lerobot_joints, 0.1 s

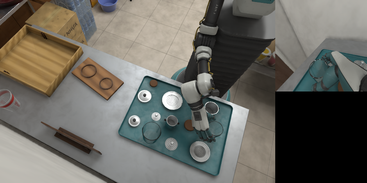R joints 24 1 85 38 -65 14, 588 -92 73, 2 71 -71, 100 -3 0, 88, tips 15 -4 124, 21 98 126, 4 98 125, -12 99 122, -28 98 106. Torso joints 379. Base. Camera 902 -380 943, -44 -10 -89, -21 98 0
{"j1.pos": 23.5, "j2.pos": 0.6, "j3.pos": 84.9, "j4.pos": 37.6, "j5.pos": -65.0, "j6.pos": 14.4, "grip.pos": 91, "thumb_x.pos": 15.0, "thumb_y.pos": -4.3, "thumb_z.pos": 124.0, "index_x.pos": 21.0, "index_y.pos": 98.2, "index_z.pos": 125.6, "middle_x.pos": 4.1, "middle_y.pos": 98.2, "middle_z.pos": 125.3, "ring_x.pos": -12.4, "ring_y.pos": 98.6, "ring_z.pos": 121.7, "little_x.pos": -27.8, "little_y.pos": 97.7, "little_z.pos": 105.8, "t1.pos": 379.3, "forward.pos": 0.0, "left.pos": 0.0, "turn_left.pos": 0.0}

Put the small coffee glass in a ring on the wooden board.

{"j1.pos": 23.5, "j2.pos": 0.7, "j3.pos": 84.9, "j4.pos": 37.7, "j5.pos": -65.0, "j6.pos": 14.4, "grip.pos": 85, "thumb_x.pos": 15.1, "thumb_y.pos": 2.6, "thumb_z.pos": 124.4, "index_x.pos": 21.0, "index_y.pos": 92.7, "index_z.pos": 125.6, "middle_x.pos": 4.1, "middle_y.pos": 92.2, "middle_z.pos": 125.3, "ring_x.pos": -12.5, "ring_y.pos": 92.5, "ring_z.pos": 121.7, "little_x.pos": -28.0, "little_y.pos": 93.4, "little_z.pos": 107.2, "t1.pos": 379.3, "forward.pos": 0.0, "left.pos": 0.1, "turn_left.pos": 0.0}
